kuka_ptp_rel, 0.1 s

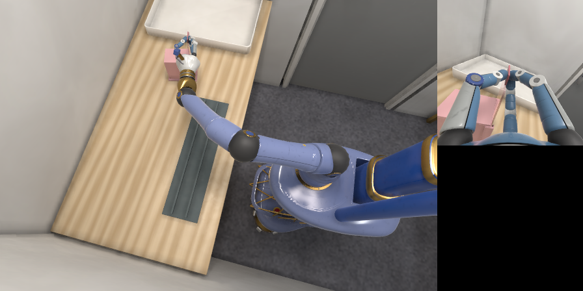R joints -18 62 -52 78 107 -45 52, 665 -353 248, 23 -97 4, -95 -23 -19, 0, tips 0 -13 145, 5 1 145, -5 4 145. Torso joints 486. Base. Camera 370 314 1106, 9 -30 -95, -97 -24 -1

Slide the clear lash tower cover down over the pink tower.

PTP_REL {A1 0.04, A2 0.07, A3 0.04, A4 -0.03, A5 -0.01, A6 -0.02, A7 0.05}
GRIP(2.5)
